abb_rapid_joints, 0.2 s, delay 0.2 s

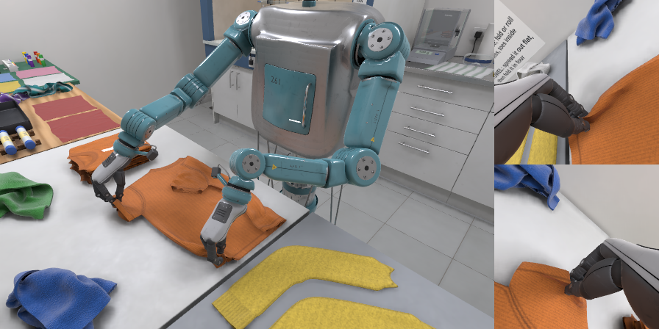R joints 57 11 -45 59 13 -64 44, 667 -153 858, 4 0 -100, 99 -16 4, 0, tips 14 39 126, 21 52 126, 3 51 125. L joints 35 14 -33 89 -2 -80 49, 573 182 841, 4 1 -100, -95 -30 -4, 0, tips 15 -36 126, 23 -51 126, 5 -51 126. Torso joints 329. Base. Camera 822 543 1364, -58 -61 -54, -72 69 0
T_ROB_R: MoveAbsJ [56.7,10.7,-45.2,58.7,13.4,-63.9,44.4], vmax, fine, tool0;
T_ROB_R: g_MoveTo 0.0;
T_ROB_R: Set_thumb [14.1,38.7,125.6];
T_ROB_R: Set_index [20.8,51.6,126.0];
T_ROB_R: Set_middle [3.3,50.6,125.4];
T_ROB_L: MoveAbsJ [35.0,14.4,-32.7,89.1,-2.3,-79.5,48.6], vmax, fine, tool0;
T_ROB_L: g_MoveTo 0.0;
T_ROB_L: Set_thumb [15.2,-36.2,125.5];
T_ROB_L: Set_index [22.7,-50.7,125.8];
T_ROB_L: Set_middle [4.5,-50.8,125.7];
Set_torso [328.9];
Set_base [0.0,0.0,0.0];

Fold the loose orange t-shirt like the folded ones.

T_ROB_R: MoveAbsJ [54.0,15.4,-44.7,72.5,13.0,-69.5,44.6], vmax, fine, tool0;
T_ROB_R: Set_thumb [15.6,53.2,120.9];
T_ROB_R: Set_index [19.9,41.8,123.0];
T_ROB_R: Set_middle [3.9,47.4,123.5];
T_ROB_L: MoveAbsJ [32.6,16.6,-33.4,93.9,-3.4,-76.9,48.1], vmax, fine, tool0;
T_ROB_L: Set_thumb [15.8,-51.2,120.7];
T_ROB_L: Set_index [20.7,-41.0,122.2];
T_ROB_L: Set_middle [4.0,-47.1,123.8];
Set_base [-0.1,-0.1,0.0];
